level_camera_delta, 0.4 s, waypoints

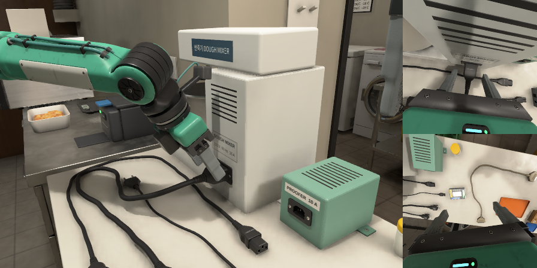R 194 64 191, 0 100 0, 76 0 -65, 110. L 1 252 497, 43 87 24, 49 0 -87, 61. Camera 338, -1 36 93, 100 4 0

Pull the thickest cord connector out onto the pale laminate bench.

R500500500500500500500 L507517504500500500500
